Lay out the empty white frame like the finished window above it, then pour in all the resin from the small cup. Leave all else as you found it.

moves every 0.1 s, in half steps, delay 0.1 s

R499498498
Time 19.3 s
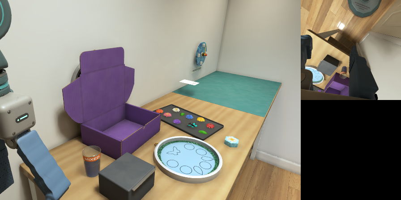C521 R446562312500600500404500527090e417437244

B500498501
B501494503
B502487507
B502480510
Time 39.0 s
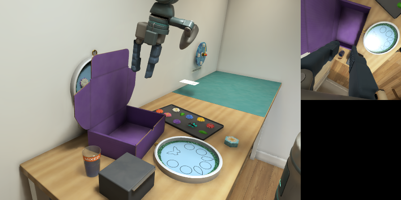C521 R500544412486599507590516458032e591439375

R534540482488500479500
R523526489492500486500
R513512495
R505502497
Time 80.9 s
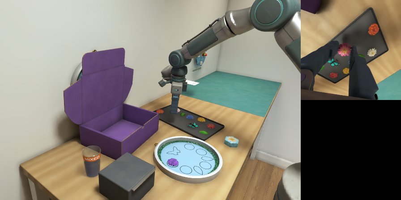C521 R535599476501599513515487598033e590488409

R536494383498492500500
R537498383498492500500
R537504383498492500500
R537510384498492500500
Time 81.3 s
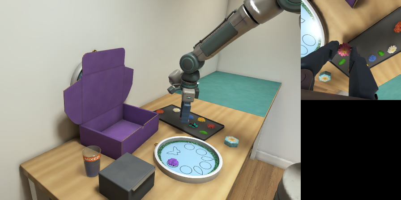C521 R543598451500599513509487599033e597476394

R537516384498494498500
R536518389498494498500
R532518403498494500500
R527516419498494500500
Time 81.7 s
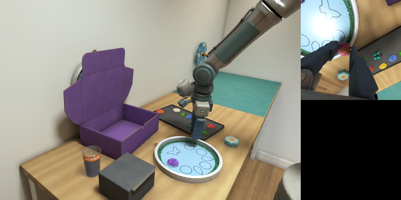C521 R551602427500599513504487599033e602469382

R517512444
R510506467
R506502485
R503500492
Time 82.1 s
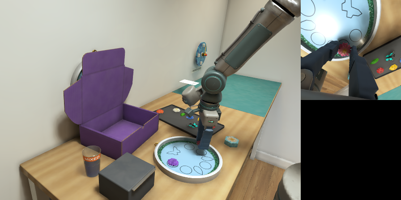C521 R554605417500599513502487599033e604467377

R503500496
hold
R502498498
hold
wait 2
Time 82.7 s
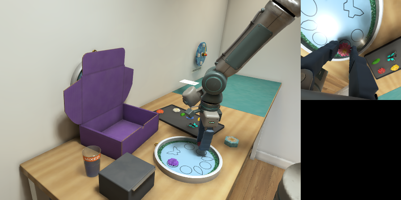C521 R554605416500599512502488599033e604467377

hold
R502498502
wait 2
R502498498
hold
R502500498
R502506498
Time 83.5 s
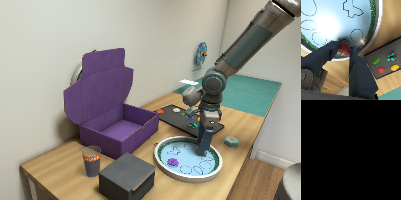C521 R554605417500599512502488599033e604467377

R504516499
R504520501500498500500
R502520500
R502518500
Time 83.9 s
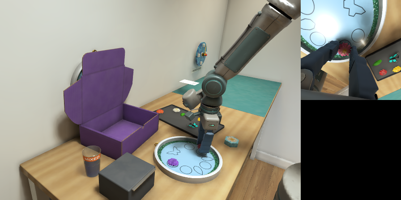C521 R554608417500599512502488599033e602468378

R502516498
hold
hold
hold
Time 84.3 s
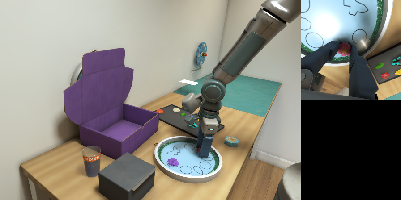C521 R554612417500599512501488599033e600469380

hold
hold
R502498500500500500507
hold
hold
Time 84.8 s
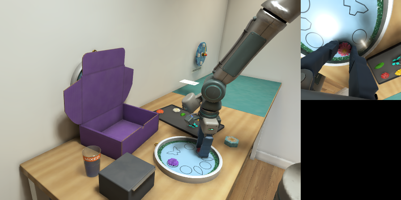C521 R554612417500599512501488599039e600469380

hold
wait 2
R502484500
R501468504
R505448523500492500500
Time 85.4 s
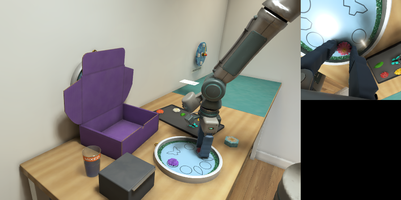C521 R555610417500599512501488599040e601469379

R510438548500480500504
R514452579500468500500
R517474604500458500500
R519492617500452500500
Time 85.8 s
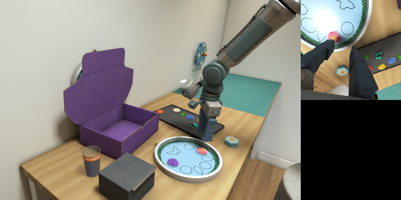C521 R556600429498599512484488598044e608466379

R521496618502450501500
R521502616502450501500
R521506614502450501500
R521514614503452500500
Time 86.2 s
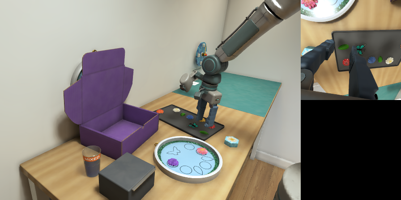C521 R560600454493599509450488586044e608470392

R521518611503454500500
R517520595503460500500
R514516577503466500500
R508510550503476500500
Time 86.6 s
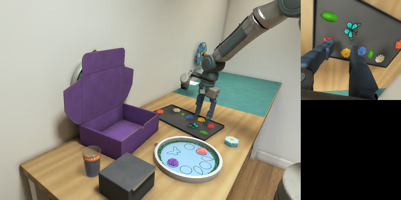C521 R564604477490599507426488566044e607478407

R506504529503486501500
R503500514502494499500
R503500505
R500498500500498500500
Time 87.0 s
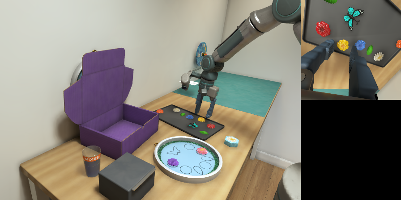C521 R565605483490599507420488559044e608482413

R499498498
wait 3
R501496497
hold
R500496496
hold
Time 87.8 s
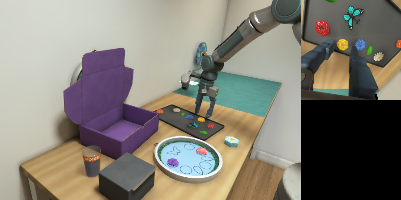C521 R565605483490599507419488558044e607483413

hold
hold
R501500497500510500500
R504504498502522499500
R506510499502536499500
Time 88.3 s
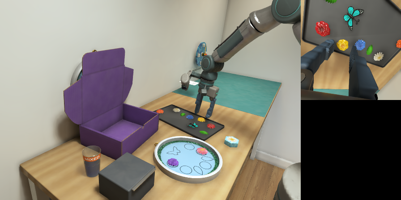C521 R565605483490599507421488560044e607482413

R507514500502544499500
R507520500500538500500
R506524498501526502500
R504522499
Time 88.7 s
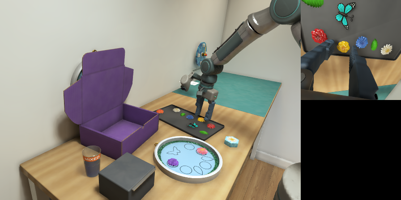C521 R566609484493599510440488579044e606483414

R501516499500504500500
hold
R500500497
hold
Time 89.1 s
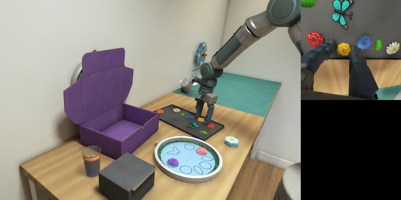C521 R567613484493599510445488583044e606485415

hold
R500498497
R500496497503500500487
hold
R500498497500500500500
hold
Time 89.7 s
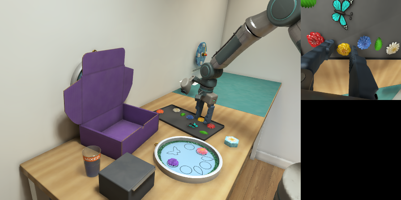C521 R567613484493599511445487583044e606485415

hold
hold
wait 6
R499482499
R497462494
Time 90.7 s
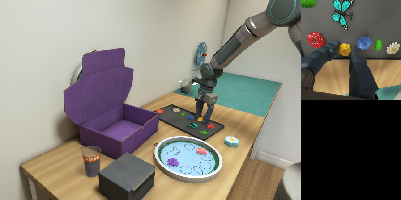C521 R567613484493599510445488583034e606485415

R490440469501508501500
R479434437500520500500
R464450407500532500500
R455474387500538500500
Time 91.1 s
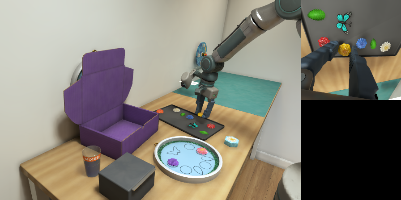C521 R565603478494599511451487586034e607478407

R452492376500540500500
R454500375498542499500
R454508374498542499500
R455514378497540501500
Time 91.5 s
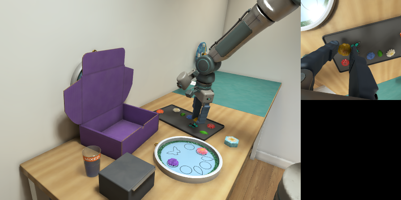C521 R555600453497599513478487597034e604472393

R459518391499536502500
R467520408498532500500
R477514435498522500500
R486508462498512502500
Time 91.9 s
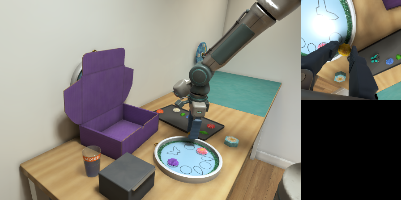C521 R546604430501599514504486599034e599471383

R496504482498506502500
R499502492498504500500
R500498496
hold
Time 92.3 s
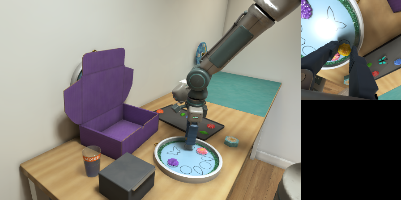C521 R544605425502599513511487599034e597471382

hold
hold
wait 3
R504498500
hold
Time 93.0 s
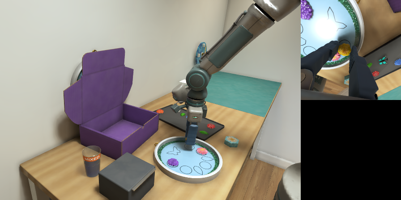C521 R544605424502599512511487599034e597471382

R502498500
hold
hold
R502506500
R502516500
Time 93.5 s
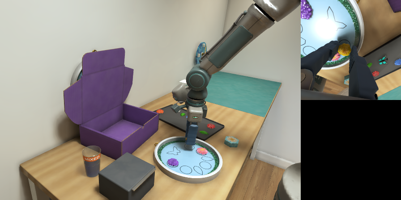C521 R544605425502599513511487599034e597471382

R502522500500500502500
R502520500
R502518498
R500514500
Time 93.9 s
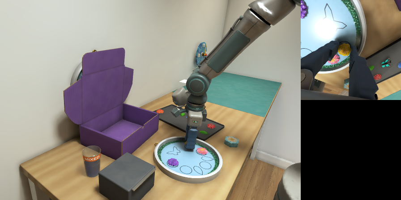C521 R544610425501599512511488599034e595473383

R502508500
R502500500
hold
hold
hold
